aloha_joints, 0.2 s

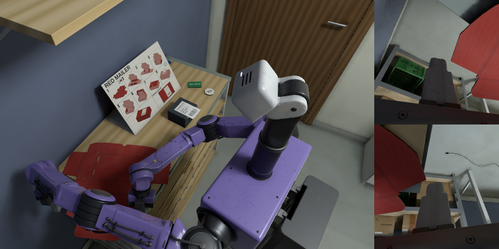R joints 60 -4 98 81 47 90 112, 347 204 913, -21 34 -92, -85 -53 0, 0. L joints 96 20 29 38 110 84 -77, 637 380 914, -11 18 -98, -85 -53 0, 0. Torso joints 823. Base. Camera 3 406 1927, 37 -52 -77, -80 -60 2
[1.682, 0.348, 0.510, 0.663, 1.919, 1.464, -1.349, 0.00, 1.039, -0.076, 1.702, 1.407, 0.824, 1.577, 1.950, 0.00, 0.823, 0.000, 0.000, 0.000]

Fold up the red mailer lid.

[1.671, 0.347, 0.513, 0.659, 1.921, 1.454, -1.344, 0.00, 1.033, -0.078, 1.699, 1.399, 0.823, 1.570, 1.946, 0.00, 0.823, 0.000, 0.000, 0.000]
